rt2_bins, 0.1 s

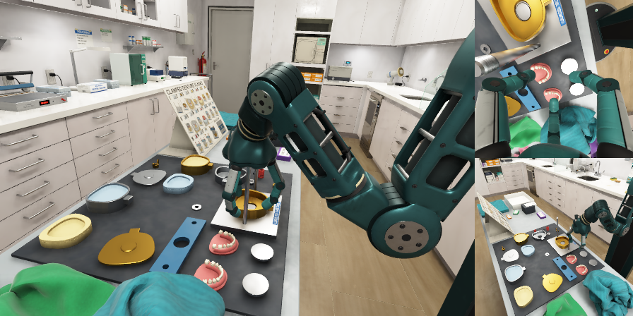R 378 -108 1009, -2 -5 -100, -52 86 -3, 61, tips 0 -43 152, 33 19 152, -32 18 152. Base. Camera 362 345 1287, 8 -92 -38, -99 -11 5

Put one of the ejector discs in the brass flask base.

0 123 132 121 129 127 119 151 128 131 128 128 128 128 128 128 128 128 128 128
